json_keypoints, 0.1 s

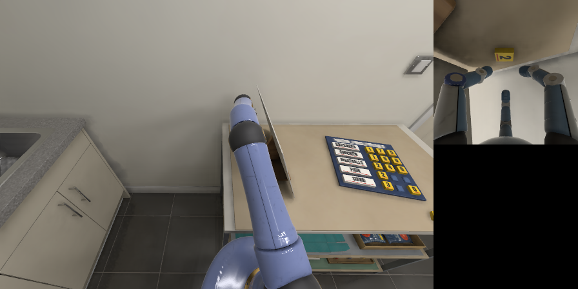R 797 -24 70, 51 -29 -81, 78 55 30, 54, tips 0 -35 146, 30 18 146, -31 18 147. Base. Camera 22 152 682, 70 1 -71, 1 -100 0
{"arm": {"points": [735.7, 11.3, 166.7, 768.7, -44.4, 59.1, 826.3, -3.5, 81.0], "thumb": [0.0, -34.9, 146.3], "index": [30.1, 17.6, 146.4], "middle": [-30.5, 17.7, 146.7]}, "base": [0.0, 0.0, 0.000]}

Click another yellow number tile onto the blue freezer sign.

{"arm": {"points": [735.8, 10.2, 158.5, 768.9, -45.3, 50.8, 826.4, -4.3, 72.7], "index": [30.2, 17.8, 146.4], "middle": [-30.0, 17.0, 146.8]}, "base": [0.0, 0.2, 0.000]}
